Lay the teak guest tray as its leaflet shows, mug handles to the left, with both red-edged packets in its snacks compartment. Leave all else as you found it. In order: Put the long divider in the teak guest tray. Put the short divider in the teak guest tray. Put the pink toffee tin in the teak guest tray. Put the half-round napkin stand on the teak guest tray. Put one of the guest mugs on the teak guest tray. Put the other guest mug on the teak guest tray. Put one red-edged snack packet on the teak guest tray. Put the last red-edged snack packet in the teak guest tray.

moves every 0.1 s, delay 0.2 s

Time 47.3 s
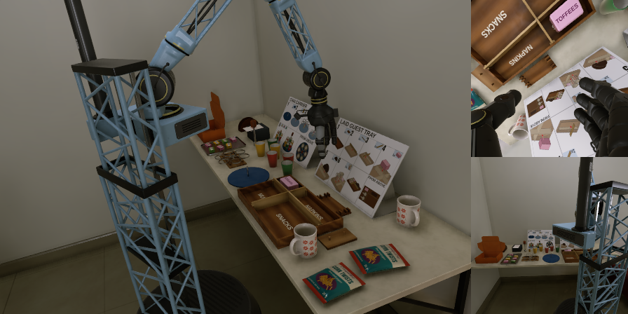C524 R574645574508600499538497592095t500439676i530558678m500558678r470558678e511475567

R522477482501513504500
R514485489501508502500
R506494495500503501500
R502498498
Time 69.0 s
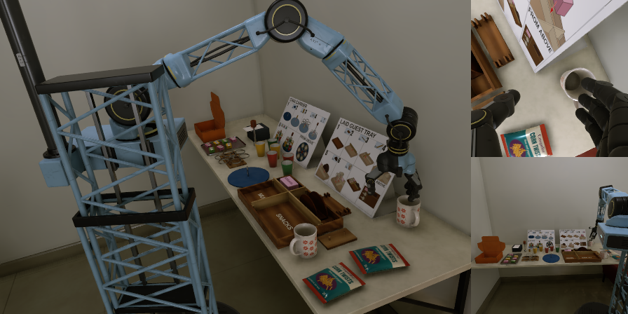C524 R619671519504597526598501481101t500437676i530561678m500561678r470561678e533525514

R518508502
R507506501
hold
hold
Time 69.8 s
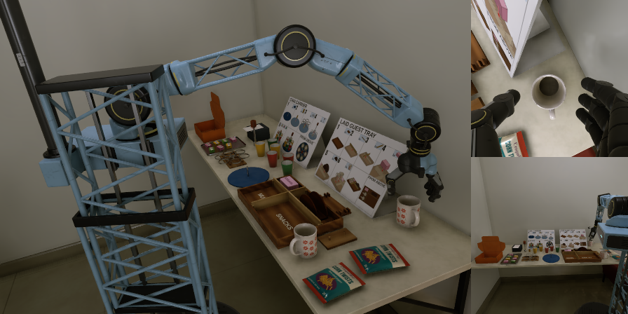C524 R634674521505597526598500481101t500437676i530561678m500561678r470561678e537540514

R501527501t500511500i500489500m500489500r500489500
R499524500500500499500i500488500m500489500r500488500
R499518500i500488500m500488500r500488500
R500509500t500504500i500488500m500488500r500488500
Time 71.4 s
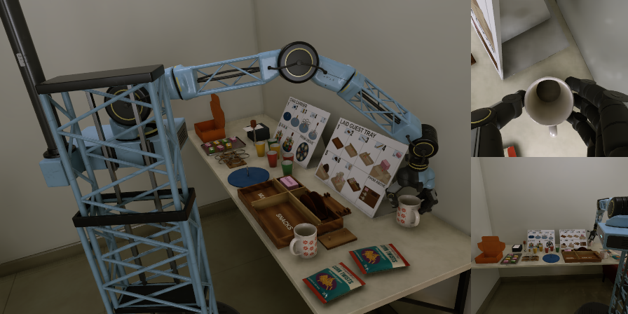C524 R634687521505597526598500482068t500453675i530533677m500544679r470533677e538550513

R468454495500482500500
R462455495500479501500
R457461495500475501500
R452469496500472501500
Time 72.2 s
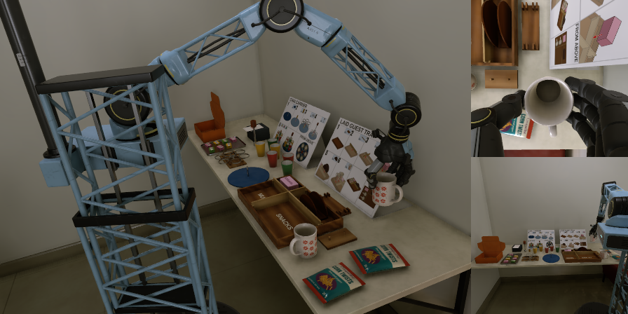C524 R607659517492597524594499535068t500453675i530533677m500544679r470532678e528513509

R444504506500464501500
R445503509500464501500
R445503511499464501500
R447503513499464501500
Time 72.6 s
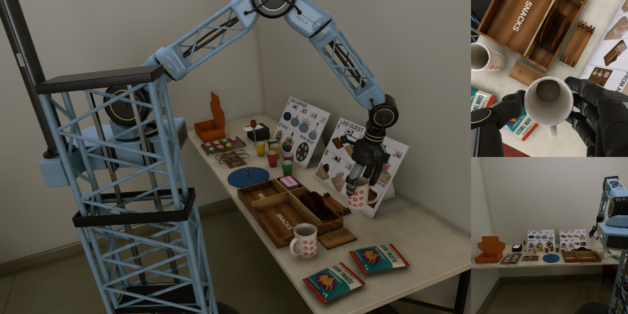C524 R587660517482597518570499571068t500452675i530533678m500544679r470532678e524503508

R448504518499464500500
R450504520500464500500
R451504523500464501500
R453503526499464501500
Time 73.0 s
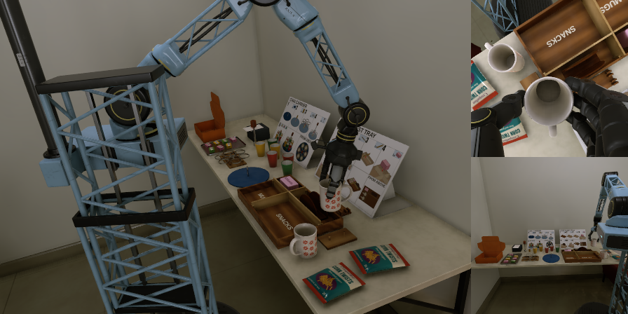C524 R562662521476597505521500598068t500452675i530533678m500544679r470532678e519495513

R455503530499464500500
R456503533500465500500
R457504536500465500500
R459503538500465500500
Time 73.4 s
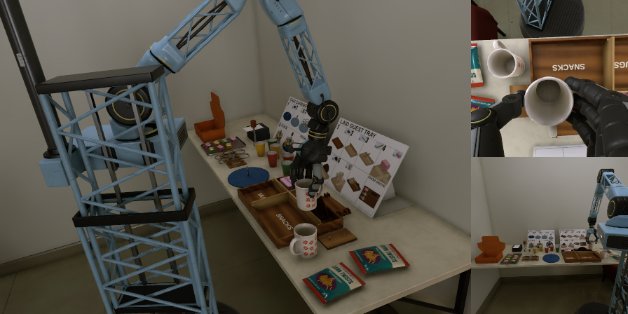C524 R543664531477597492470501595068t500452675i530533678m500544679r470532678e514490525

R461503542499465500500
R461503543499465500500e481497552
R463504545500465500500e483499544
R465503546500466500500e484500536
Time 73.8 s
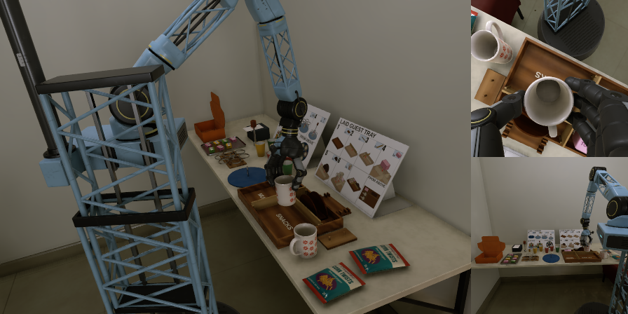C524 R527665544483597483432501573068t500452675i530533678m500544679r470532678e508487543

R468503546500468500500e485502533
R470503547500469500500e481502538
R471503545501470500500e475501543
R472503542501472500500e472501543
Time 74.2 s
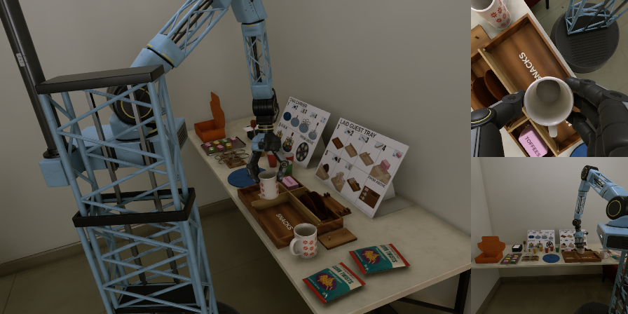C524 R510667564495597475404502526068t500452675i530533678m500544679r470532678e500487560

R479505530500480500500e478504534
R488507517500488500500e487506523
R496506507501495500500e495505511
Re499502503
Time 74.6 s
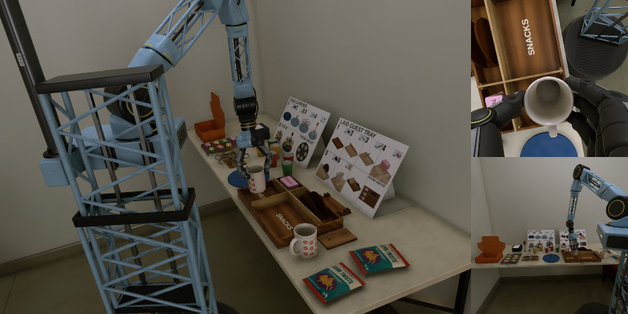C524 R500669579504597476400502491068t500453675i530533678m500544679r470532678e489488577

R500499500500500500500
hold
R500499500
R499500500
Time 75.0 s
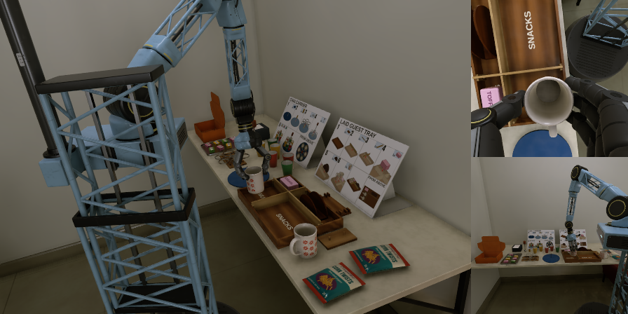C524 R498671582506597476401502484068t500452675i530533678m500544679r470532678e488489580

R498505500501500501500
R498513500501500502500
R499523500
R500529500500500501500
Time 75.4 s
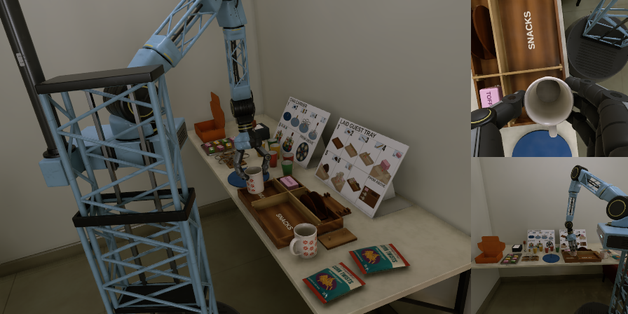C524 R497671582505597476401502484068t500452675i530533678m500544679r470532678e489490580

R499528501
R500522500
R500514500
R500509500
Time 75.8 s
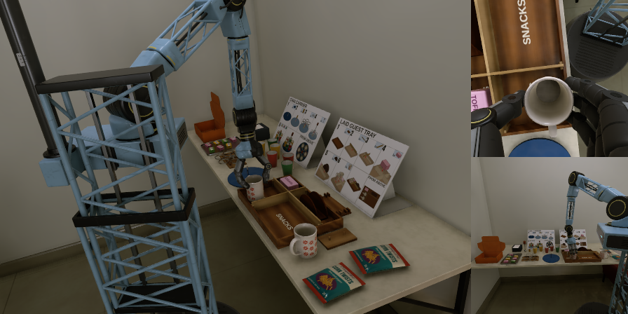C524 R497682582503597476401499484068t500453675i530533678m500544679r470532678e492500586

hold
hold
Rt500526495i500489497m500479496r500490497
Rt500510499i500496499m500492499r500496499
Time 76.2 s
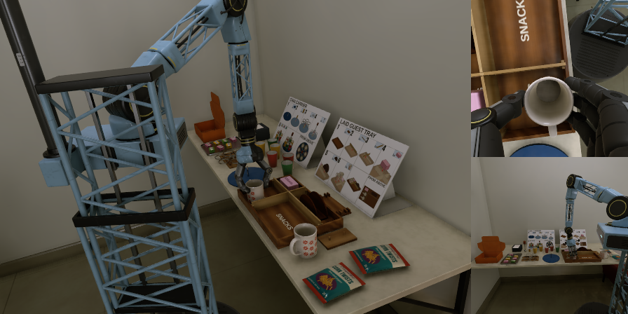C524 R497686582504597476401500484068t500452675i530533677m500544679r470532678e491503589

Rt500499500i500500501m500500501r500501500
Ri500501500m500501500
Ri500501500r500501500
Rt500499500i500501500m500501500r500501500
Rt500498500i500503500m500502500r500503500
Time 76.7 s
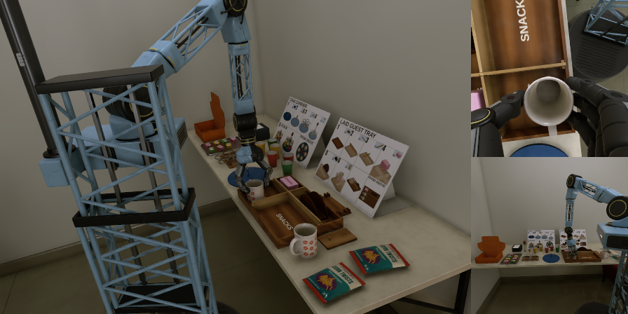C524 R497687582504597477401500484072t500450675i530534678m500545679r470534678e491504590

R500499500i500502500
R500490500t500495500i500507500m500505500r500507500
R500478499t500492500i500513500m500507499r500513500
R500466497500501500500t500490500i500518500m500510499r500518500
R503461493500504500500t500489500i500517500m500511499r500518500
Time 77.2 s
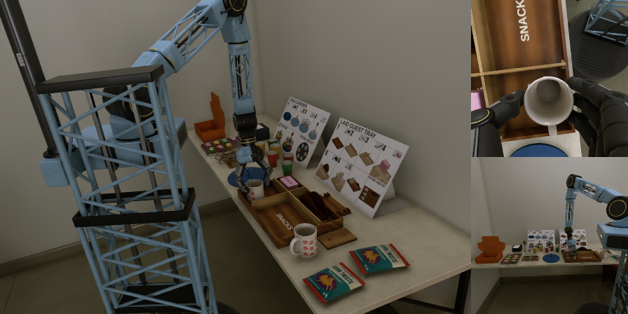C524 R497686582504597477401500484076t500448675i530537678m500547679r470537678e491502589

R510472476502514500500t500489500i500515500m500511500r500515500
R518488458503526500500t500493500i500509500m500507500
R522499447504532501500t500497500m500502500
R523501445504533500500
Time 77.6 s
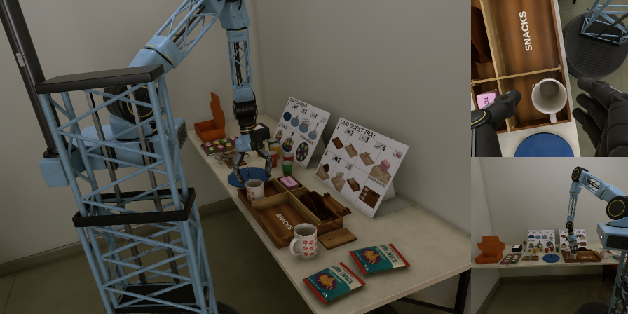C524 R499672578502597477400501492099t500437676i530557678m500559678r470556678e492490576

R522501445504533498500t500502500
R521501446503533497500
R521501447503533497500
R522502446502533497500
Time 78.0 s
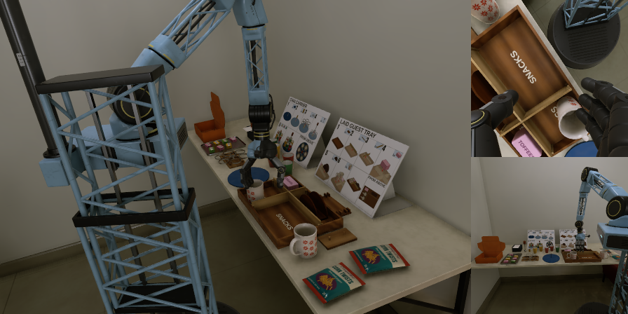C524 R509672557494599484407500537104t500435676i530561678m500562678r470561678e504488556

R522502446502533496500
R521502447502532496500
R521502447502532496500
R521502447501533496500
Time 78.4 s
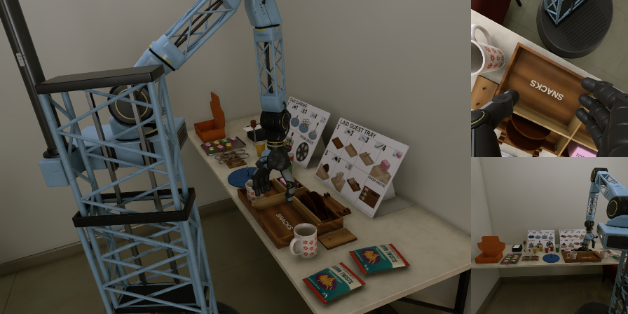C524 R517673538492599490430502572102t500436676i530561678m500562678r470561678e512489535

R521502447501533496500
R521502448501532496500
R520502449502531496500
R518503455502528496500
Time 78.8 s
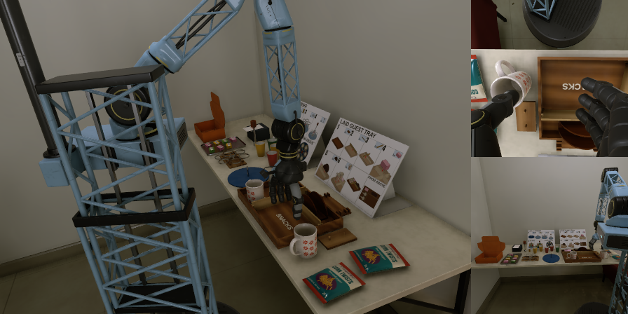C524 R528673514495600497476502597102t500436676i530561678m500562678r470561678e515489512

R513505468501520497500
R508507482500511498500
R503506493500504499500
hold
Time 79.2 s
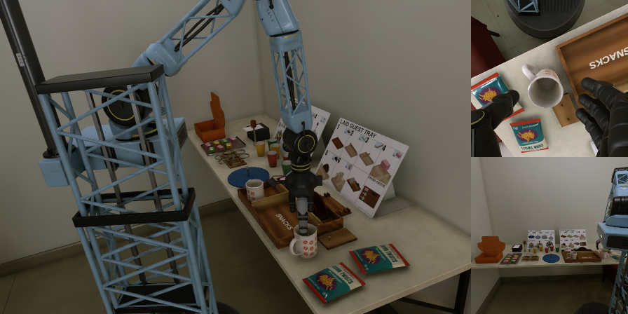C524 R536675495499600501515500599102t500436676i530561678m500561678r470561678e515492493

hold
R500499501
hold
hold
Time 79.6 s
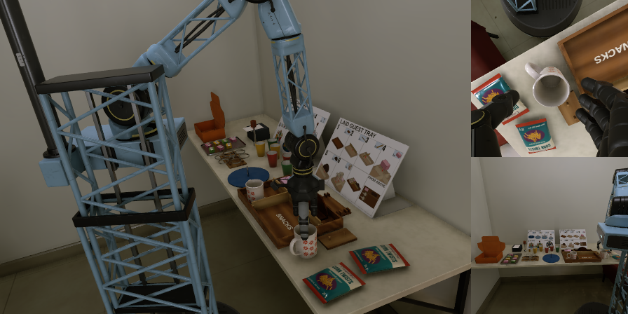C524 R537676493500600501519499598102t500436676i530561678m500561678r470561678e516493491

R500506502t500504500i500496500m500496500r500496500
R501513505t500507500i500493500m500493500r500492500
R501520505t500511500i500490500m500490500r500489500
R501523502t500511500i500489500m500489500r500488500
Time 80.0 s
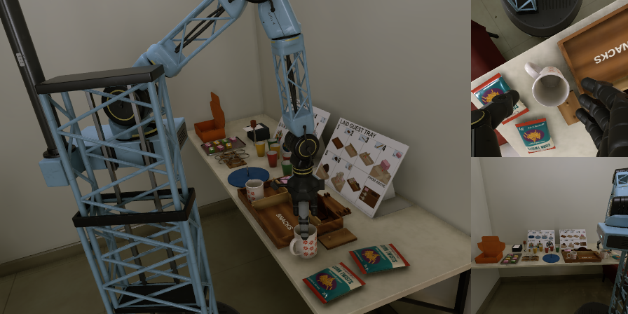C524 R537677494500600501519499598101t500436676i530561678m500561678r470560678e516494491

R499520500i500488500m500488500r500488500
R499514500t500506500i500488500m500488500r500488500
R500507500t500506500i500488500m500488500r500488500
Rt500508500i500495500m500490500r500495500
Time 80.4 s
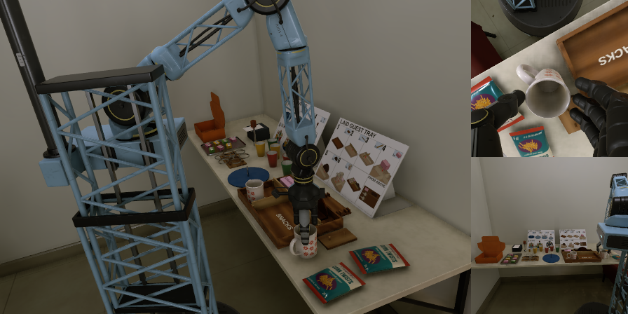C524 R537686495500600501519499598079t500447676i530549678m500549678r470547678e521501494

Rt500499500i500495500m500501500r500495500
Rt500505500i500498500m500497500r500498500
Rt500518498i500492499m500491499r500492499
Rt500530494i500487497m500484497r500487497
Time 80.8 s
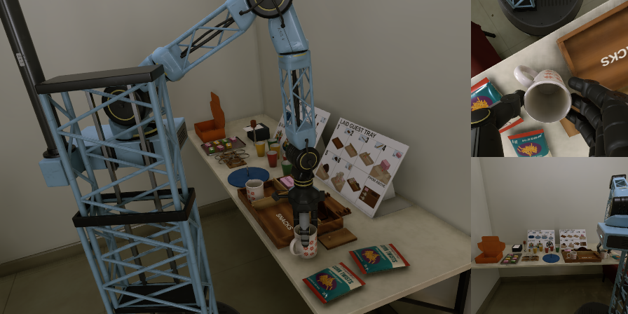C524 R537687495500600501519499598070t500450676i530539678m500543678r470538678e522503494

Rt500532492i500486496m500481496r500486496
Rt500532492i500486497m500476495r500484496
R500498501m500475495
R500490501
R499479501500501500500
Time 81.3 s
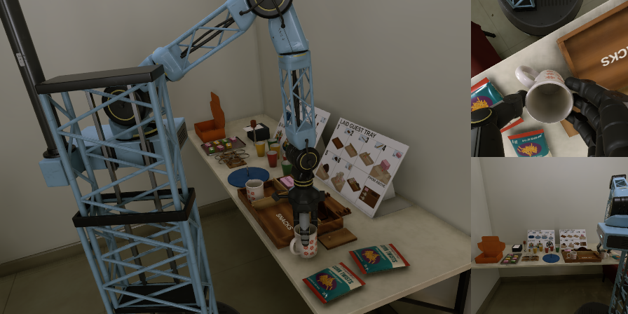C524 R537687495500600501518499598067t500454675i530533677m500544678r470534677e522503494

R499464504500503500500
R497455512500507500500
R495460528500516500500
R491472542500525501500
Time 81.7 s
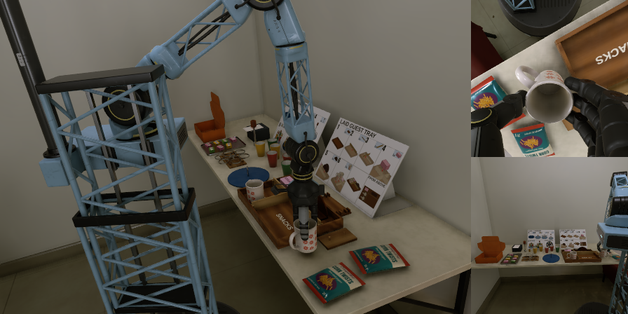C524 R537682495500600501520499598067t500454675i530533677m500544678r470534677e518496494

R490483552500530501500
R491488555500532500500
R489490556500533500500
R489491555500533501500
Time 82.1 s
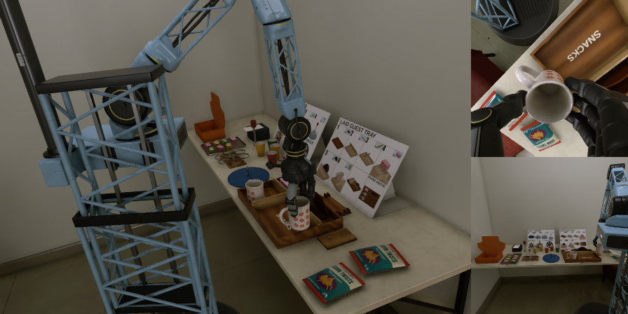C524 R534667511500600501549499587067t500454675i530533677m500544678r470534677e511484507

R489491555500532501500
R490491555500532500500
R490491555500531500500
R490491553500531500500
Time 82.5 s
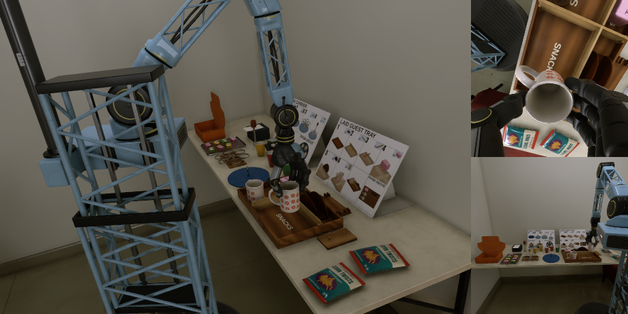C524 R529663533500600501584499555067t500454675i530533677m500544678r470534677e506480529

R491491552501530500500
R491491551501530500500e477496543
R490492550500529500500e476497540
R490492550500529500500e475498538
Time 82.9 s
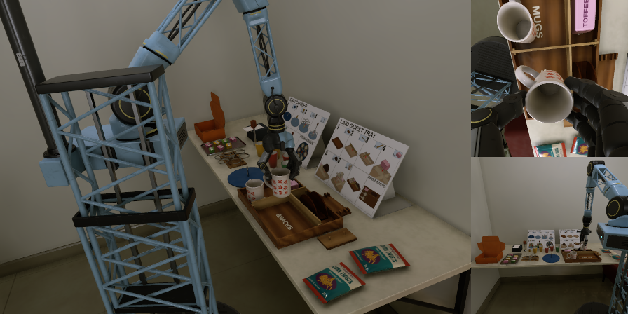C524 R525660553501600500598499518067t500454675i530533677m500544678r470534677e497478549

R491493550500529500500e475499536
R491494549500529500500e474501538
R492498540500524500500e478504534
R495503527500516500500e488506524
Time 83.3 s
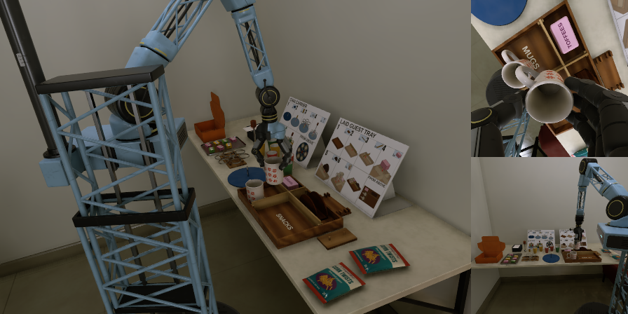C524 R520657576501600501596499471067t500454675i530533677m500544678r470534677e487477565

R498505512500508500500e497507512
R500503504e501504503
R500500501
hold
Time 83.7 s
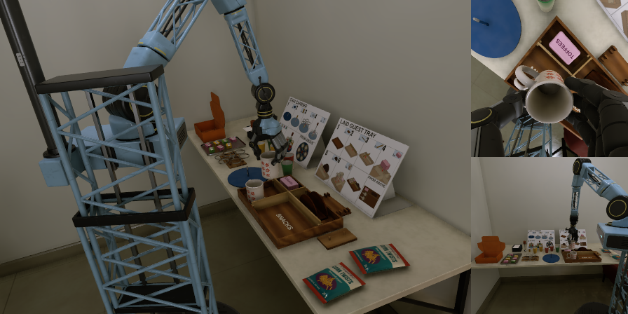C524 R517658588501600500586499449067t500454675i530533677m500544678r470534677e480479576

hold
R503507500501499498500
R504516500501497496500
R503527500501497497500
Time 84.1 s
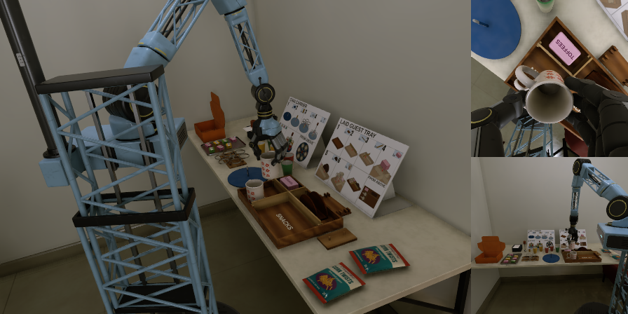C524 R517658589501600500585499448067t500454675i530533677m500544678r470534677e480479576

R501535500
R501539500
R500539500
R500532501
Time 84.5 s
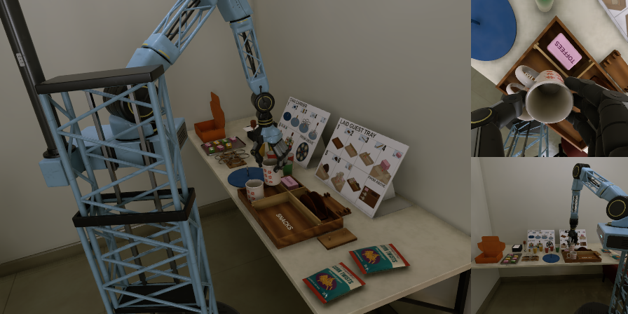C524 R518668589505600502587497451067t500454675i530533677m500544678r470534677e488487577

R499525500
R499516500
R500510499
R500504500
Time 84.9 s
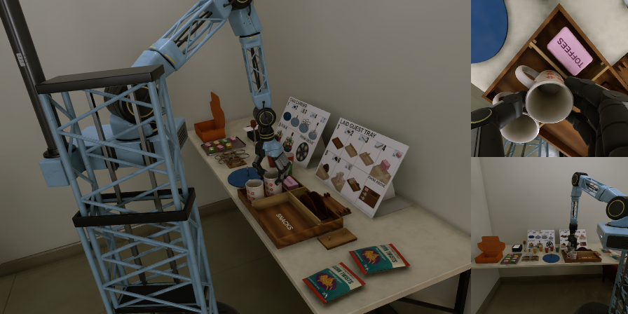C524 R518681589505600501587497451067t500454675i530533677m500544678r470534677e498499578

hold
hold
hold
Rt500516497i500494499m500487498r500492499
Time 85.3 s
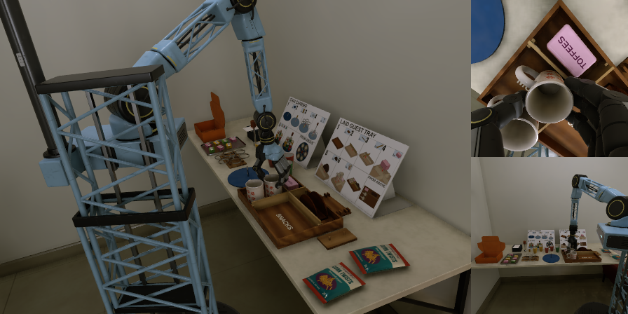C524 R518685589505600502587497451067t500454675i530533677m500544678r470534677e500501578

Rt500501500i500499500m500499500r500499500
Rt500499500i500501500m500501500r500501500
hold
Rt500500499i500501500m500501500r500501500
Rt500499500i500501500m500501500r500501500
Rt500496500i500506500m500505500r500505500
Rt500491501i500515500m500509500r500514500
Rt500489501i500523500m500510500r500520500
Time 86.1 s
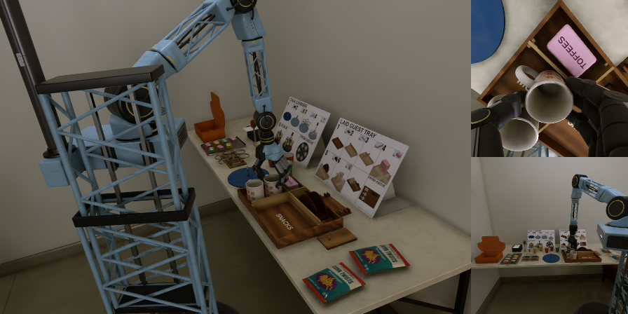C524 R518685589505600502587497451072t500451675i530535678m500546678r470536678e500501578

R500499500t500493500i500515500m500506500r500514500
Rt500498500i500507500m500501500r500507500
Rt500502500m500498500r500501500
Ri500499500
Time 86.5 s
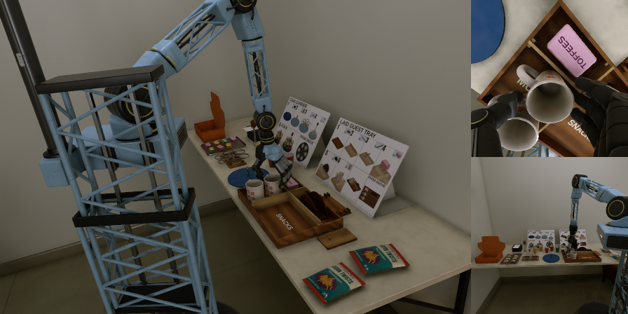C524 R518685589505600502587497451088t500443676i530551678m500555679r470550678e500501578

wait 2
Re497500504
hold
R500500501
hold
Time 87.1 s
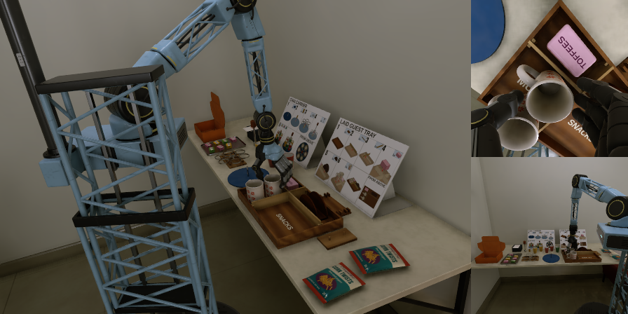C524 R518685589505600502587497451087t500444676i530554678m500554679r470554678e499501578

Re498500503
hold
Re498500503
Re498500503
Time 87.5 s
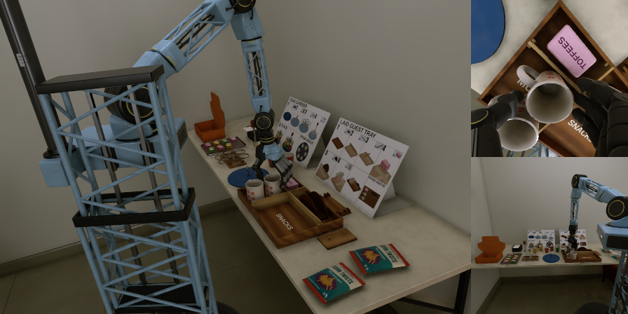C524 R518685589505600502587497451087t500444676i530554678m500554679r470554678e499501579

Re497500504
Re496500505
Re495500507
Re494500509
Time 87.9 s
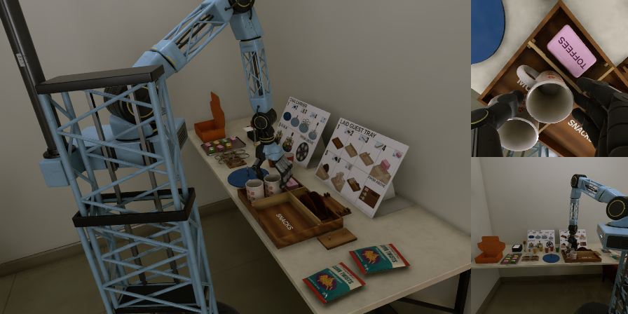C524 R518685589505600501587497451087t500444676i530554678m500554679r470554678e498501581

Re491501512
Re488502516
R500497500t500497499i500503500m500503499r500503500e483500519
R500487500t500494499i500506500m500506499r500506500e478492517
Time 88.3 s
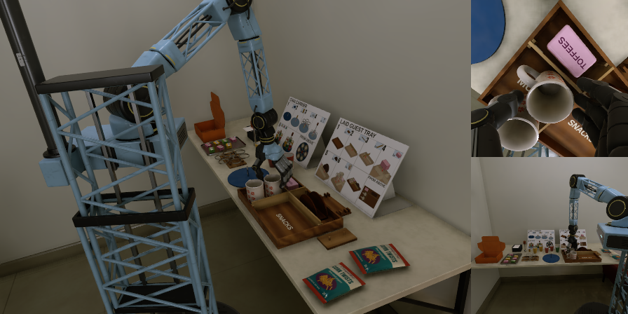C524 R518685589505600501587497451087t500444676i530554678m500554679r470554678e495502584

R500477498500499500500t500490500i500510500m500510500r500510500e475484512
R503469493500496500500t500489500i500511500m500511500r500511500e474477506
R508470485500492500500t500488500i500512500m500512500r500512500e484478496
R517481472500485500500t500490500i500509500m500509500r500509500
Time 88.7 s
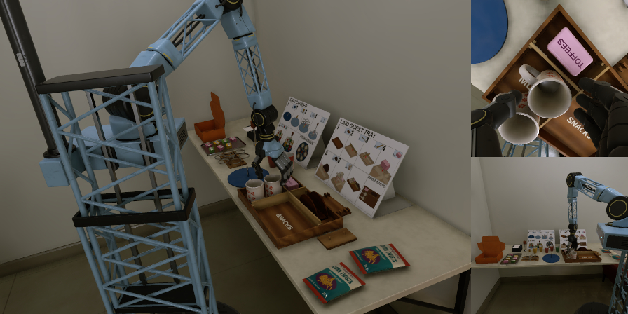C524 R518680588505600502587497451096t500439676i530559678m500559678r470559678e487499590

R524494461500479501500
R528502452500475501500
R529503451500473500500
R529503450500473500500
